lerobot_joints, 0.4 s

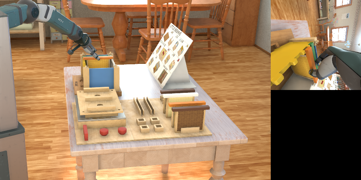R joints 61 78 44 4 -53, 448 -734 157, -21 -61 -76, 93 -36 3, 7, tips 16 31 124, 16 60 125, 7 44 64. Torso joints 716. Base. Camera -1414 244 804, 78 -51 -37, -54 -84 2
{"j1.pos": 60.9, "j2.pos": 77.6, "j3.pos": 44.1, "j4.pos": 4.5, "j5.pos": -53.2, "grip.pos": 7, "thumb_x.pos": 15.7, "thumb_y.pos": 30.7, "thumb_z.pos": 124.2, "index_x.pos": 15.7, "index_y.pos": 60.3, "index_z.pos": 125.5, "middle_x.pos": 6.6, "middle_y.pos": 44.2, "middle_z.pos": 63.6, "t1.pos": 716.3, "forward.pos": 0.0, "left.pos": 0.0, "turn_left.pos": 0.0}

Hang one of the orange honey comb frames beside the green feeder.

{"j1.pos": 60.9, "j2.pos": 77.8, "j3.pos": 44.1, "j4.pos": 4.3, "j5.pos": -53.3, "grip.pos": 0, "thumb_x.pos": 16.2, "thumb_y.pos": 42.4, "thumb_z.pos": 120.9, "index_x.pos": 17.6, "index_y.pos": 48.5, "index_z.pos": 121.5, "middle_x.pos": 6.5, "middle_y.pos": 44.2, "middle_z.pos": 63.4, "t1.pos": 716.2, "forward.pos": 0.0, "left.pos": 0.0, "turn_left.pos": 0.0}
